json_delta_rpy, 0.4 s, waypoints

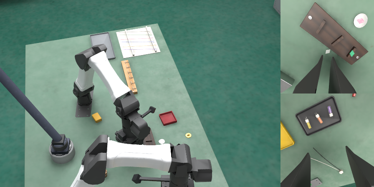R 399 -297 115, -3 -1 -100, 0 100 -1, 75. L 318 29 30, -1 -2 -100, 64 -77 1, 18. Camera 373 -936 1262, -3 71 -70, 100 -1 -5

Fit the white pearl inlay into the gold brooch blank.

{"right": {"position": {"x": 0.0, "y": 0.1, "z": 0.0}}, "left": {"position": {"x": 0.2, "y": 0.6, "z": -17.8}, "rotation": {"roll": 0.1, "pitch": 0.2, "yaw": 0.3}, "grip": 0.21}}
